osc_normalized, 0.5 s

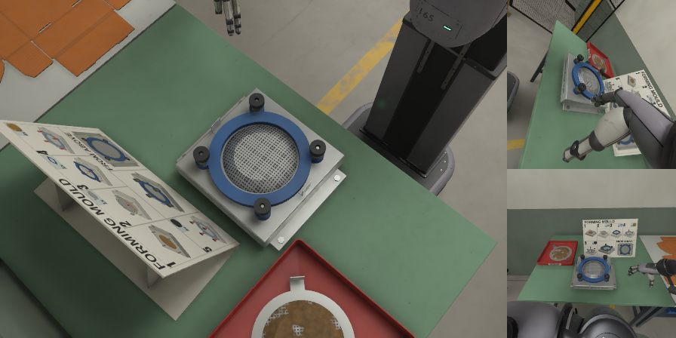R 307 -344 192, 0 0 -100, 63 78 0, 81, tips 12 -11 103, 20 89 104, 5 90 105, -9 34 55. Base. Camera 768 176 991, -27 -29 -92, -68 74 -3

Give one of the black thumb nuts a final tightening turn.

done
